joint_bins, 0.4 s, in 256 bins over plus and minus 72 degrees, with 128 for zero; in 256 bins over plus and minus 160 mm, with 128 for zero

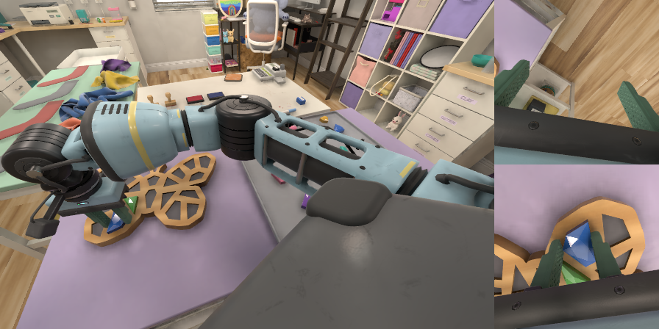R joints 118 4 -87 71 -95 92 -81, 555 28 36, -1 0 -100, 52 85 0, 35. L joints 15 126 40 110 128 -93 39, 414 336 286, 0 0 -100, 0 100 0, 110. Torso joints 331. Base. Head -43 46. Camera 198 -55 433, 51 -47 -72, -68 -73 0

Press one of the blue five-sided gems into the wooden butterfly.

128 128 128 128 128 128 128 117 128 128 128 128 128 128 128 255 128 128 128 128 128 128
